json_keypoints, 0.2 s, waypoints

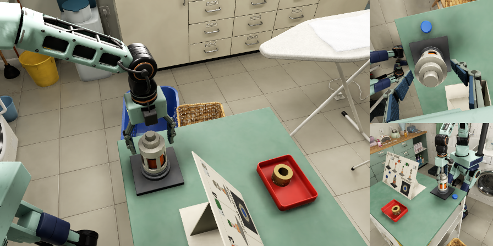R 467 221 994, -1 1 -100, 93 36 0, 100. Camera 588 -320 1652, -3 69 -73, 100 2 -2
{"arm": {"points": [468.2, 219.6, 1114.5, 411.2, 199.0, 994.7, 523.5, 242.0, 994.2]}}

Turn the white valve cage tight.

{"arm": {"points": [467.8, 220.2, 1114.4, 428.5, 206.3, 994.6, 505.3, 235.8, 994.2]}}
